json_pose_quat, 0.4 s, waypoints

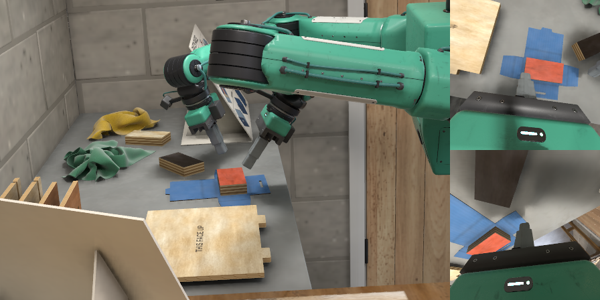R 574 -164 55, -34 -12 -93, -20 -96 20, 0. L 491 1 74, 55 11 -82, 19 -98 -1, 0. Base. Camera 322 1517 582, 14 -94 -30, -99 -12 -6
{"right": {"position": [0.574, -0.164, 0.055], "rotation": [0.081, 0.976, -0.115, -0.163], "gripper": 0.000}, "left": {"position": [0.491, 0.001, 0.074], "rotation": [0.032, -0.951, -0.092, -0.295], "gripper": 0.000}, "base": [0.000, 0.000, 0.000]}

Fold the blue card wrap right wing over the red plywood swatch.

{"right": {"position": [0.579, -0.176, 0.024], "rotation": [0.100, 0.974, 0.040, -0.199]}, "left": {"position": [0.520, -0.007, 0.045], "rotation": [0.030, -0.950, -0.091, -0.298]}}
